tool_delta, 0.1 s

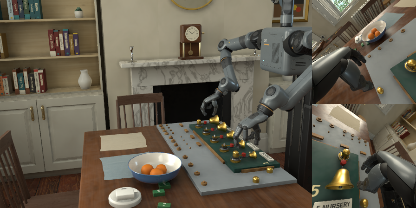R 324 550 1917, 0 100 0, -97 0 25, 35, tips 17 21 123, 26 73 124, 6 73 124, -13 40 67. L 357 472 1196, 0 100 0, 98 0 19, 63, tips 17 -7 124, 27 -86 125, 6 -87 125, -13 -40 67. Base. Camera 654, -1 24 97, 100 3 0

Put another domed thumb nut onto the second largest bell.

R460475512500500491500t500500500i500500500m500500500r500500500 L500500500500500500501t500500500i500500500m500499500r500500499 B500500500
